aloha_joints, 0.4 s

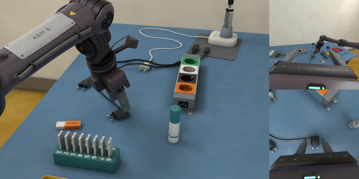R joints 67 48 -60 86 -83 -23 -69, 594 -266 45, 31 5 -95, 13 -99 -1, 50. L joints 30 90 -22 127 -8 32 -84, 469 132 358, 37 -93 -7, -93 -37 4, 110. Torso joints 641. Camera 307 -938 536, 38 76 -53, 89 -45 -1
[0.531, 1.567, -0.388, 2.217, -0.147, 0.551, -1.474, 1.00, 1.163, 0.844, -1.042, 1.496, -1.450, -0.409, -1.204, 0.45, 0.641]

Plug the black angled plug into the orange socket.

[0.512, 1.568, -0.369, 2.217, -0.147, 0.551, -1.474, 1.00, 1.634, 0.595, -1.693, 1.080, -1.462, 0.065, -1.211, 0.45, 0.640]
